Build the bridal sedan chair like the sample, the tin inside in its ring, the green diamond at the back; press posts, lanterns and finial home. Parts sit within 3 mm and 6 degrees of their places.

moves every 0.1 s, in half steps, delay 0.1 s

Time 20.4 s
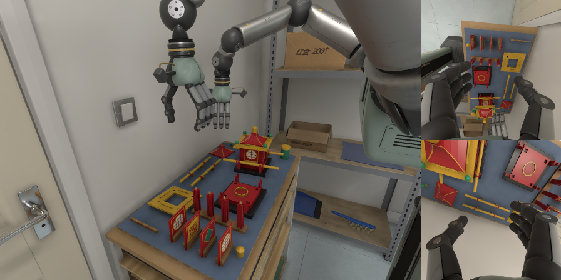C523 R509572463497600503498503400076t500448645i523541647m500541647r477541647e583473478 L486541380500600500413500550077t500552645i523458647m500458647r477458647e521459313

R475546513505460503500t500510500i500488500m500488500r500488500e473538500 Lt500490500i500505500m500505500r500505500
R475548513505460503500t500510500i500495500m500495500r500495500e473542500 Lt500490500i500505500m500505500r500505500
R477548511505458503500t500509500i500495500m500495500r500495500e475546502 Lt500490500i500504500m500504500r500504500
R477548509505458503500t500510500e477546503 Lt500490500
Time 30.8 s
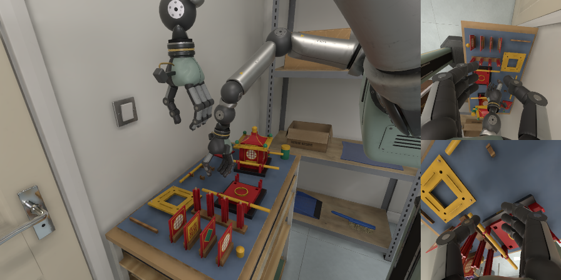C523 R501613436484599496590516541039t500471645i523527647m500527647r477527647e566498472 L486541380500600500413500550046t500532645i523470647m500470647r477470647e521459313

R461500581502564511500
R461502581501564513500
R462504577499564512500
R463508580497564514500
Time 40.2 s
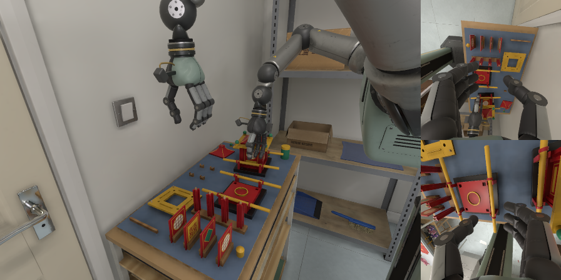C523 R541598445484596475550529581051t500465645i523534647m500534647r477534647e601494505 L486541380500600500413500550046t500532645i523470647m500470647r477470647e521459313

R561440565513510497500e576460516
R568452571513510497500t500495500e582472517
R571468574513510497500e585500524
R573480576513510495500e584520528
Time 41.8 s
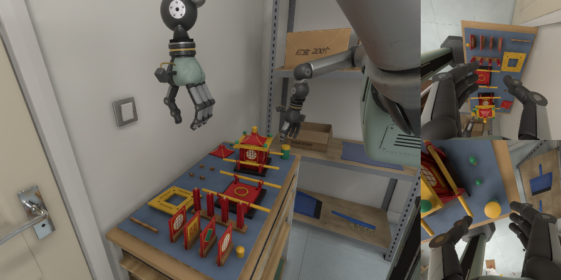C523 R593608504488599512571500571069t500456645i523543647m500543647r477542647e668515514 L486541381500600500413500550046t500532645i523470647m500470647r477470647e521459313

R502518500
hold
R501498496
hold
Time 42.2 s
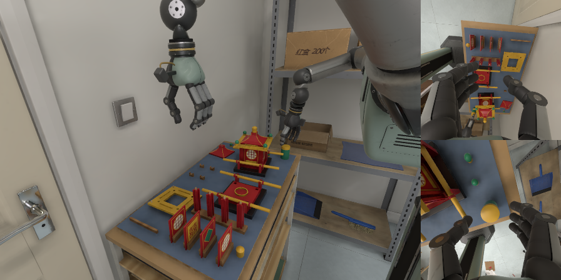C523 R593612505488599512571500571069t500456645i523543647m500543647r477542647e668517514 L486541381500600500413500550046t500532645i523470647m500470647r477470647e521459313

hold
hold
R498498498
R499498496
hold
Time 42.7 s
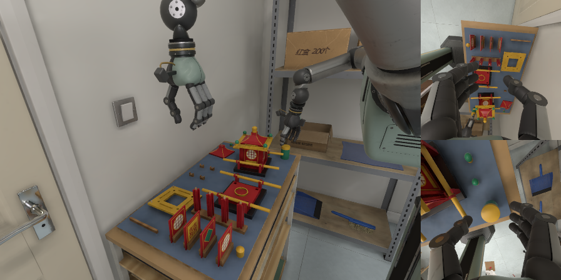C523 R593612504488599512571500571069t500456645i523543647m500543647r477542647e668517514 L486541381500600500413500550046t500532645i523470647m500470647r477470647e521459313

hold
R500498498
hold
R500504498t500503500i500497500m500497500r500497500
R500514498t500505500i500495500m500495500r500496500
R500524498r500496500
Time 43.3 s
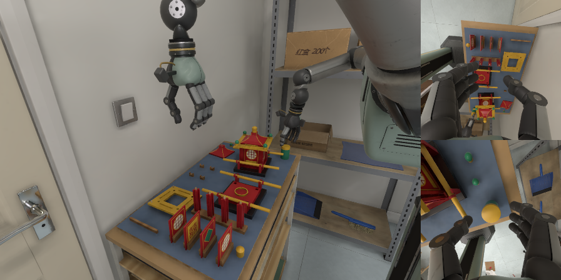C523 R593613504488599512571500571069t500456645i523542647m500542647r477542647e668517515 L486541381500600500413500550046t500532645i523470647m500470647r477470647e521459313

R502532498t500505500i500495500m500495500r500495500
R502534498t500505500i500495500m500495500r500495500
R500528498t500505500i500495500m500495500r500495500
R500518498t500505500i500495500m500494500r500495500
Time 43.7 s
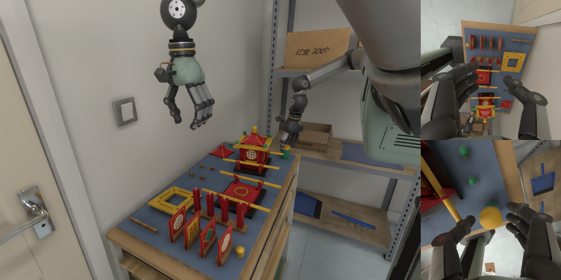C523 R593620504488599512571500571056t500462645i523536647m500536647r477536647e666518515 L486541381500600500413500550046t500532645i523470647m500470647r477470647e521459313

Rt500505500i500495500m500494500r500494500
Rt500505500i500494500m500494500r500494500
Rt500505500i500494500m500494500r500494500
Rt500505500i500494500m500494500r500494500
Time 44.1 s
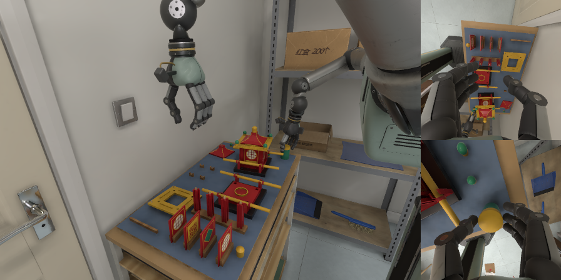C523 R593622504488599512571500571044t500467645i523530647m500529647r477530647e665519515 L486541381500600500413500550046t500532645i523470647m500470647r477470647e521459313

Rt500505500i500494500m500494500r500493500
Rt500500499i500494499m500499499r500493499
Ri500494499r500493499
Ri500494500r500494500
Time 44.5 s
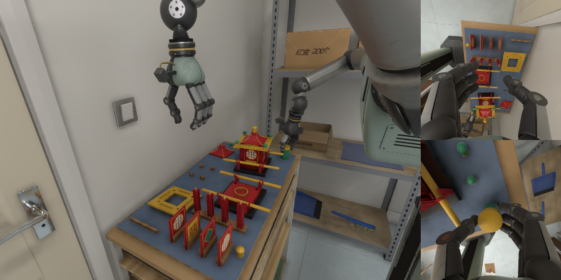C523 R593622504488599512571500571041t500469645i523523647m500527647r477522647e665519515 L486541381500600500413500550046t500532645i523470647m500470647r477470647e521459313

Rr500495500
Ri500496500r500495500
Rt500500501i500495500r500494500
Ri500495500r500494500
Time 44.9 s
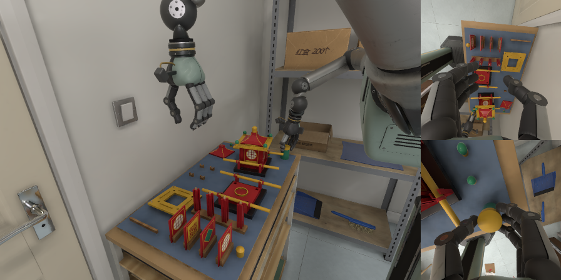C523 R593622504488599512571500571041t500468644i523517647m500527647r477516647e665519515 L486541381500600500413500550046t500532645i523470647m500470647r477470647e521459313

Ri500495500r500500499
Ri500495500r500501499
Rt500504499i500499499m500499500r500497499
Rt500510497i500497498m500496499r500493498
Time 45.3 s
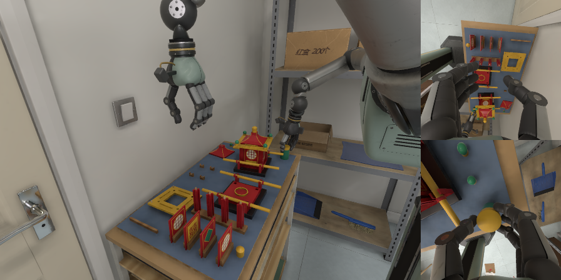C523 R593622504488599512571500571042t500467646i523513647m500527646r477515646e665519515 L486541381500600500413500550046t500532645i523470647m500470647r477470647e521459313

hold
Rt500511497i500495498m500496499
Rm500495499r500494498
Ri500494498r500493498
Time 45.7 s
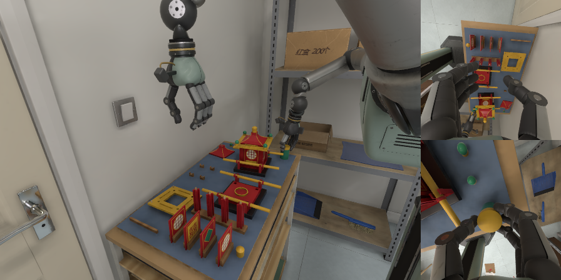C523 R593622504488599512571500571039t500470644i523514646m500526646r477513646e665519515 L486541381500600500413500550046t500532645i523470647m500470647r477470647e521459313

Rt500511498
R501490496
R501472496m500495499r500493498
R497448493t500512497m500494499
R494422488500498500500r500492497
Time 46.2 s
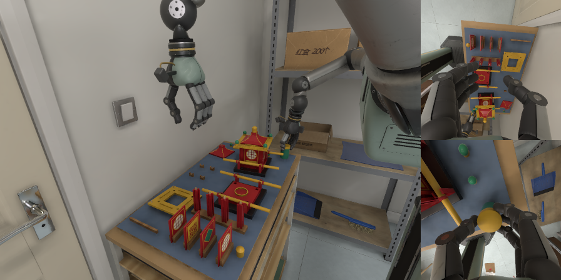C523 R593620504488599512571500571038t500470645i523513646m500525646r477513647e666518515 L486541381500600500413500550046t500532645i523470647m500470647r477470647e521459313

R486406478500494500500t500514497i500493498
R477402466500490498500t500515496m500493498r500491496
R465406455500484498500r500491497
R455412445498476498500t500514496
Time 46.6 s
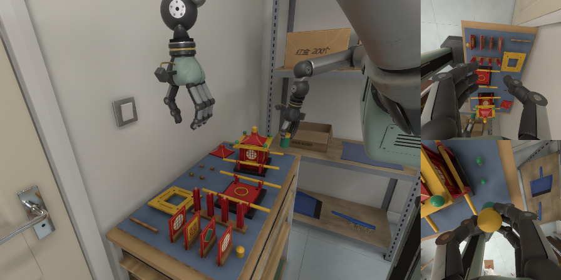C523 R590601500487598512568500574038t500470645i523513646m500525646r477513647e665514515 L486541381500600500413500550046t500532645i523470647m500470647r477470647e521459313

R449424435498472498500e421428504
R445434428500470498500e411404496
R443444425500470498500e407404485
R440452421500470498500
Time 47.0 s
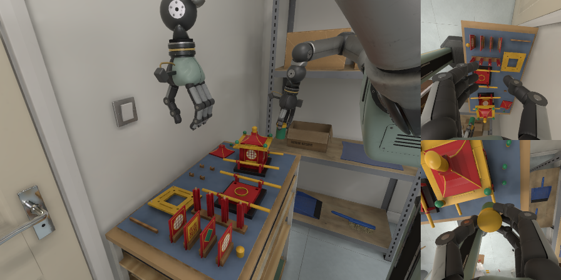C523 R579585487486599509552499586038t500470645i523513646m500525646r477513647e650499516 L486541381500600500413500550046t500532645i523470647m500470647r477470647e521459313

R437462418500470500500
R433472415500470500500
R431480414500470500500e395456464
R431488414500470500500e399464458
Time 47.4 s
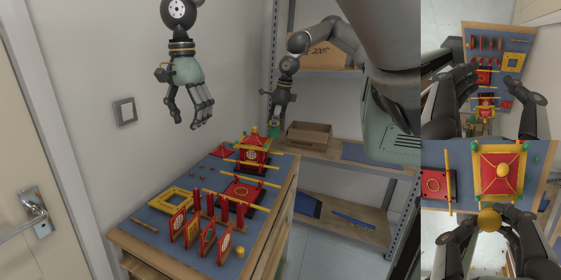C523 R565576469486599507531498595038t500470645i523513646m500525646r477513647e628485511 L486541381500600500413500550046t500532645i523470647m500470647r477470647e521459313

R433496415500470500500e402478455
R434506413500470502500e402490453
R433514415500470502500e405498449
R435524417500470502500e406508445
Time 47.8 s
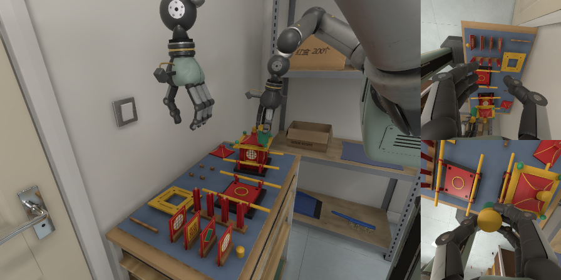C523 R549576451485599504509498600038t500470645i523513646m500525646r477513647e605479500 L486541381500600500413500550046t500532645i523470647m500470647r477470647e521459313

R438536422500470502500e410520444
R439548424502470502500e416528446
R447562435502474502500e422540447
R455574445500480502500e432550456
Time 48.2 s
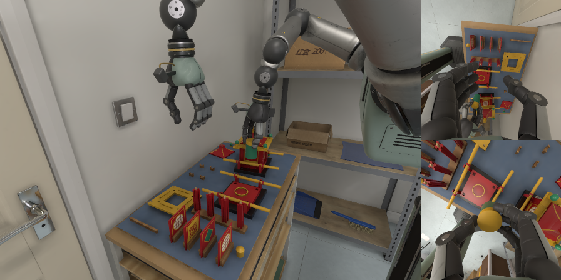C523 R535584433484599500486497599038t500470645i523513646m500525646r477512647e585482488 L486542380500600500413500550046t500532645i523470647m500470647r477470647e521459313

R465584457499488504500e442568468
R480586473499494504500e455574479
R491576486500498502500
R498556498
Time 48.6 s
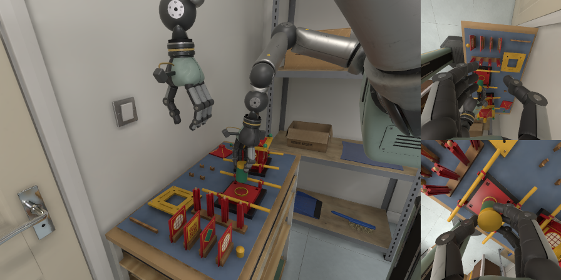C523 R527602422483599499475497597038t500470645i523513646m500525646r477512647e572495479 L486542380500600500413500550046t500532645i523470647m500470647r477470647e521459313

R502532500
hold
hold
hold
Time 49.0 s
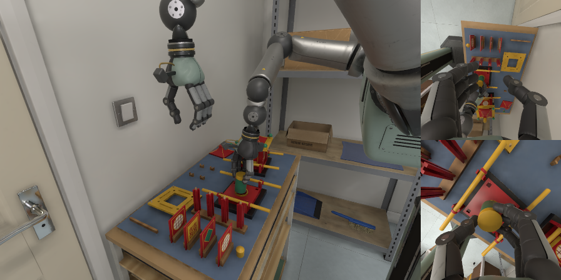C523 R526610422483599499475497597038t500470645i523513646m500525646r477512647e569501478 L486541380500600500413500550046t500532645i523470647m500470647r477470647e521459313

hold
hold
R505498503
hold
R503498503
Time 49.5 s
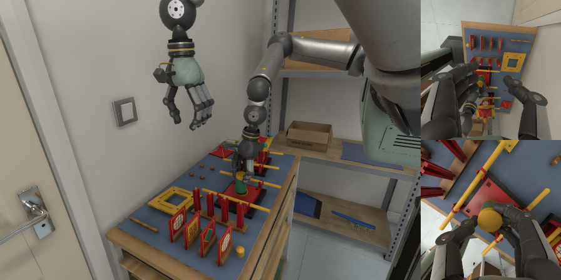C523 R526610422483599499475497597038t500470645i523513646m500525646r477512647e570501478 L486541380500600500413500550046t500532645i523470647m500470647r477470647e521459313

hold
hold
R502500502501500496500
R502502502504500491500
R500502502505498489500
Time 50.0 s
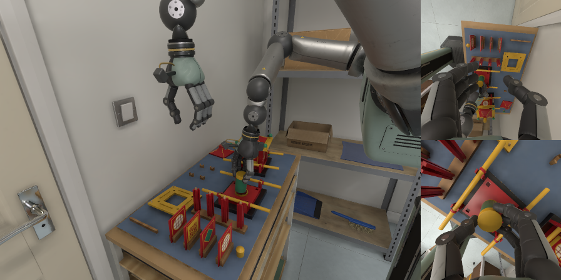C523 R526610422484599499475497597038t500470645i523513646m500525646r477512647e569501478 L486541380500600500413500550046t500532645i523470647m500470647r477470647e521459313

R500502502503500488500r500491496
R502504502
R502506500
R504506501
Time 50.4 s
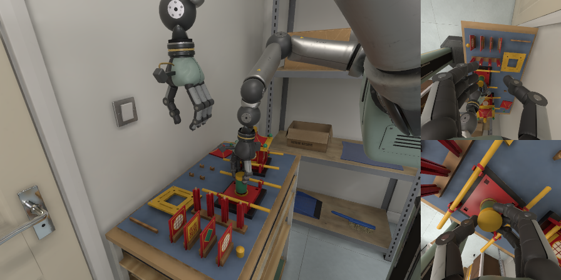C523 R526611423492600501475497597038t500470645i523513646m500525646r477512646e567502475 L486542380500600500413500550046t500532645i523470647m500470647r477470647e521459313

R504508501
R504508501
R502506500
hold
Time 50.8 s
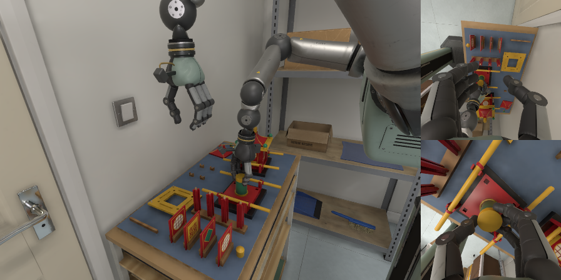C523 R526613423492600501475497597038t500470645i523513646m500525646r477512646e567503475 L486541380500600500413500550046t500532645i523470647m500470647r477470647e521459313

hold
Rt500510498i500495499m500494499r500494498
Rt500504499i500498499m500498499r500498499
R502498500t500499500i500501500m500501500r500501500
hold
Rt500499500i500501500m500501500r500501500
Rt500499500i500501500m500501500r500501500
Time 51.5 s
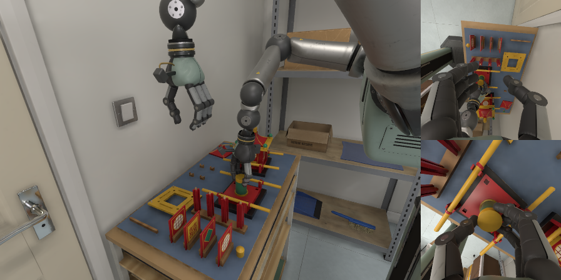C523 R526614423492600501475497597041t500468645i523514647m500527646r477513647e567503475 L486541380500600500413500550046t500532645i523470647m500470647r477470647e521459313

Rt500497500i500503500m500503500r500503500
Rt500493500i500510500m500506500r500509500
Rt500491500i500517499m500508500r500517499
Rt500494500i500517499m500506500r500517499
Rt500498500i500511500m500503500r500513500
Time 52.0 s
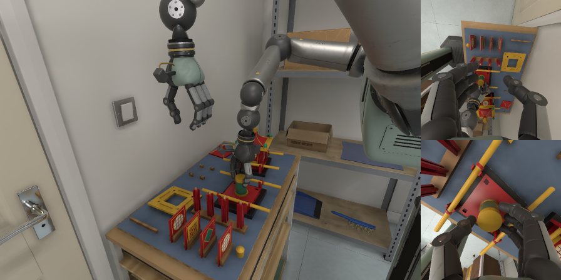C523 R526614423492600501475497597054t500462645i523526646m500533646r477524646e567503475 L486541380500600500413500550046t500532645i523470647m500470647r477470647e521459313

R504496501m500499500r500506500
R504482501t500502500m500499500
R504466501
R502458500t500503500
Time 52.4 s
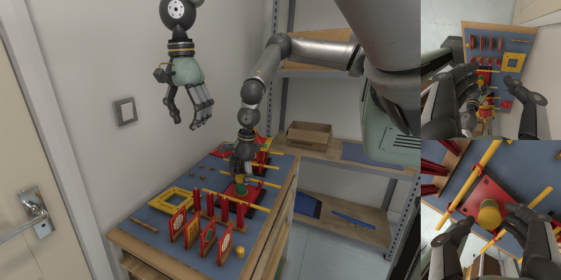C523 R526611423492600501475497597055t500461645i523533647m500534646r477533646e567502475 L486541380500600500413500550046t500532645i523470647m500470647r477470647e521459313

R502460500t500503500
R504476501
hold
R502498500
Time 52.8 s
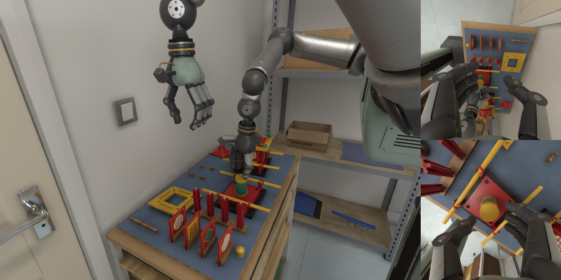C523 R526605423491600501475497597053t500464645i523533647m500534646r477533646e569498476 L486541380500600500413500550046t500532645i523470647m500470647r477470647e521459313

hold
Rr500501501
Rt500496502i500509502m500505502r500508502
Rt500484504i500524502m500517503r500526502
Rt500470503i500548495m500530502r500550494
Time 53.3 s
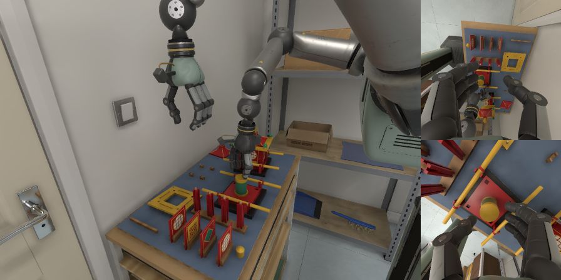C523 R526605423492600501475497597054t500464645i523535647m500535647r477535647e569497476 L486541380500600500413500550046t500532645i523470647m500470647r477470647e521459313

Rt500466499i500556484m500533499r500552487
Ri500539485m500524497
Ri500521488r500519489
Rt500493497i500511491r500512491
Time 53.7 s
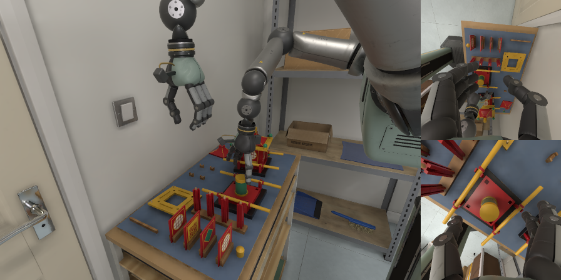C523 R526605423492600501475497597120t500432648i523591638m500569648r477589639e569497476 L486541380500600500413500550046t500532645i523470647m500470647r477470647e521459313

Rt500496498r500509493
Rt500498499m500499500
R503498497t500503500m500496500 L495510505
R502498492t500507500m500492500 L486526509
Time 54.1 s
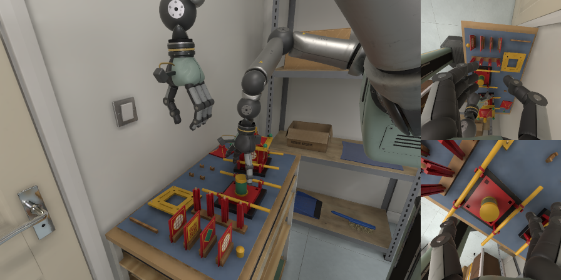C523 R526605423492600501475497597126t500426645i523601630m500573647r477601630e569498476 L486541380500600500413500550046t500532645i523470647m500470647r477470647e521459313

R500496490t500510500m500491500 L474548517
R501496488t500510499m500490499 L462568522
R500494484500502500500t500509499m500490499 L460584522
R499494477500506500500t500507499m500490499 L463594520e453558536
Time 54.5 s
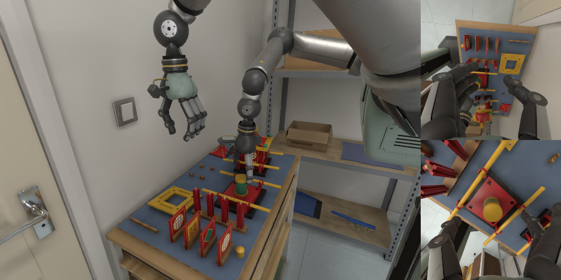C523 R526604421492600501475497597109t500435646i523602629m500562647r477602629e568497474 L480552384500600500413500550046t500532645i523470647m500470647r477470647e515464318

R500492473500512500500t500506500m500490500 L472594516e454564530
R499492469498518498500t500506500m500489500 L481586512500500502500e456568521
R499492469497522497500t500507500m500488500 L490564506e468554513
R499494469497524497500t500508500m500488500 L499544504
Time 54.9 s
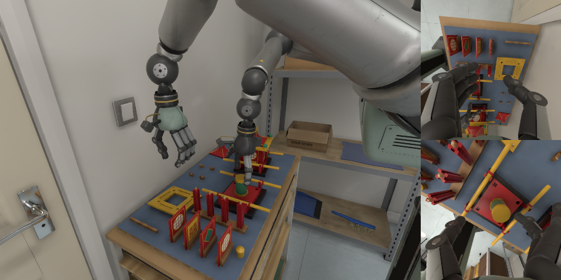C523 R525603416492600502481497598092t500442645i523602629m500551646r477602629e565498469 L473570387501600500413501550046t500532645i523470647m500470647r477470647e506477324

R499492469498524498500t500509500m500488500 L503520503
R499492467498524498500t500509500m500489500 L504504501
R499492467498526498500t500509500m500495500
R497494467498526498500t500509500m500495500
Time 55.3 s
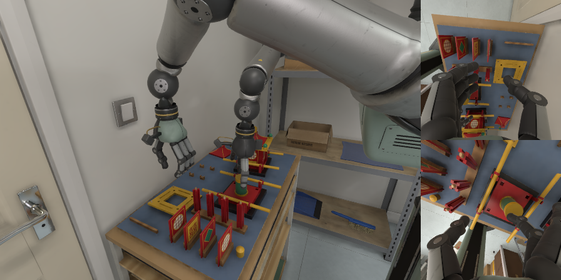C523 R524602408495600501501499600067t500451645i523602629m500536646r477602629e563499464 L472578388500600500413500550046t500532645i523470647m500470647r477470647e504481324

R497494467498524500500t500509500
R497494467498524498500t500509500
R497494467498526498500t500502500m500499500
R499494469498526498500t500503499i500499501m500492499r500499501e491494467
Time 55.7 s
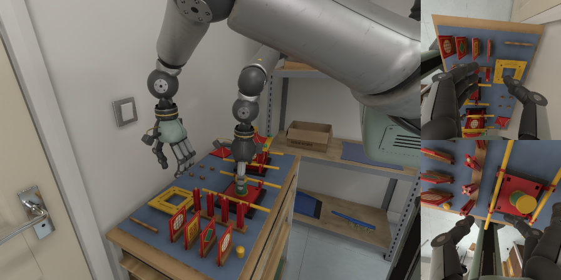C523 R523601400497600501521500598053t500461645i523602629m500531646r477602629e560501458 L472578388500600500413500550046t500532645i523470647m500470647r477470647e504481324

R499494469498524498500t500501500i500501500m500499500r500501500e494482464
R497496467498524498500t500505500e492494463
R499498467500522498500t500502500m500499500e491506467 L504498501
R498498471500518500500t500507499i500496503m500490498r500498502
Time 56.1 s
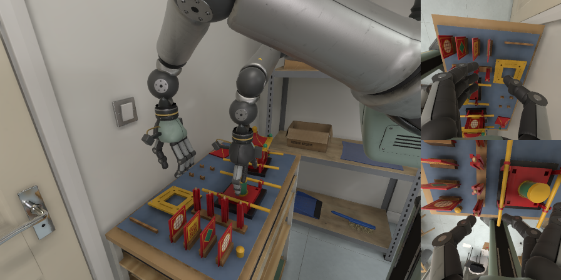C523 R522600393500600500539500592047t500464645i523603628m500529646r477603629e558500451 L472578388500600500413500550046t500532645i523470647m500470647r477470647e504481324

R498500473498514500500t500502500i500499501m500502500r500500499
R499502477498508500500t500502500
R500504482500504500500r500502498
R501506486r500502498
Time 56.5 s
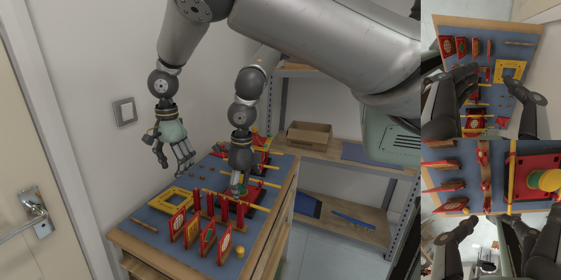C523 R521600387500600500549500587043t500467645i523602629m500528646r477600632e557501445 L472578388500600500413500550046t500532645i523470647m500470647r477470647e504481324

R502506492
R503506497
hold
Rr500503498
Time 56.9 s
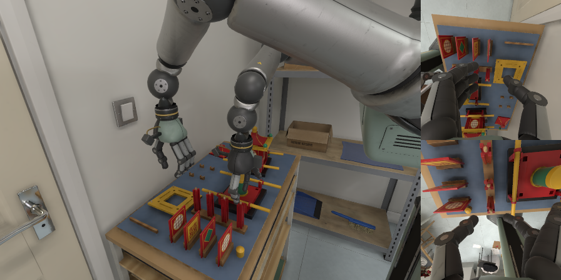C523 R520602385501600500550499587045t500468645i523603629m500530646r477598633e556503443 L472578388500600500413500550046t500532645i523470647m500470647r477470647e504481324

hold
Rr500504496
R504500501t500501500m500499500
R503512503t500505500m500496500r500502498
